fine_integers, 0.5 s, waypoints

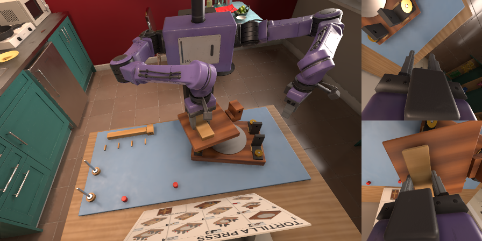R 527 -20 197, 1 -1 -100, -36 93 -1, 48. L 465 335 167, 0 0 -100, -65 76 0, 38. Base. Camera 950 -41 709, -65 -8 -76, -1 100 -9
52673,-1982,19661,-5764,30823,-124,4774,46519,33498,16737,10957,-29417,7,3790,0,0,0

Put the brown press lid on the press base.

49455,6811,17406,1661,31364,54,3767,46422,33508,16770,10959,-29424,24,3790,-2,-1,-1
